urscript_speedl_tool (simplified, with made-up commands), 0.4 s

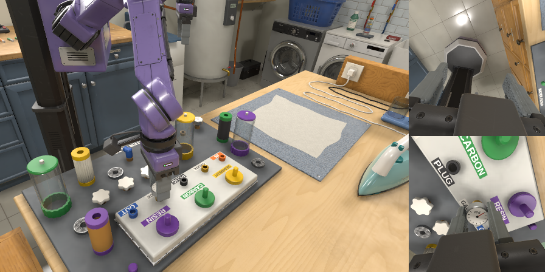R -64 432 415, 0 100 0, 48 0 -88, 34. L -61 262 1052, 0 100 0, 22 0 -98, 94. Base. Camera 509, 5 56 83, 100 -8 0

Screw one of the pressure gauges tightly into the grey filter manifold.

right: speedl(in_tool([0.001, 0.001, 0.000, 0.00, -0.01, 2.15]), a=5)
right: rq_move(183)
left: speedl(in_tool([0.000, 0.000, 0.000, 0.00, 0.00, 0.00]), a=5)
left: rq_move(0)
set_base([0.000, 0.000, 0.000])
